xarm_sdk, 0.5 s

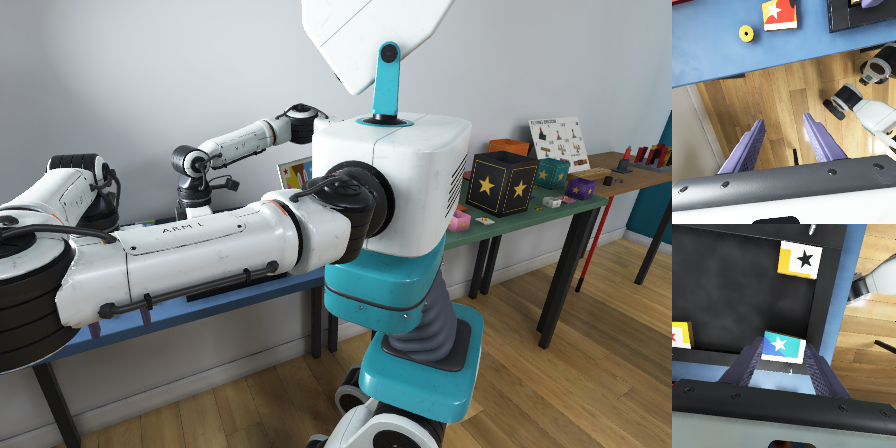R 459 79 860, 0 0 -100, -80 60 0, 67. L 400 330 904, 0 0 -100, -62 -78 0, 64. Base. Camera -131 618 1323, 38 -82 -42, -90 -43 3
right.set_servo_cartesian([459.2, 79.2, 860.1, 179.9, 0.0, -127.1])
right.set_gripper_position(448)
left.set_servo_cartesian([400.4, 330.4, 904.2, 179.8, -0.1, -38.6])
left.set_gripper_position(428)
base.move(0.0, 0.0, 0.0)

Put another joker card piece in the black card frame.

right.set_servo_cartesian([459.2, 80.8, 852.1, 179.9, 0.0, -127.2])
right.set_gripper_position(412)
left.set_servo_cartesian([400.3, 330.5, 904.2, 179.8, -0.1, -38.6])
